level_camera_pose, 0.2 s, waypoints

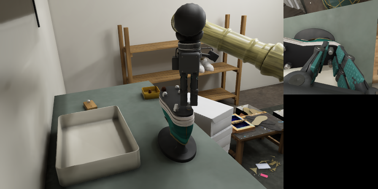R 126 295 681, 0 100 0, -17 0 -98, 22. Base. Camera 517, -2 37 93, 100 7 0
R531574420500600500483500402022 B500500500

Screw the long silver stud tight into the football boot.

R532577420500600500490500400022
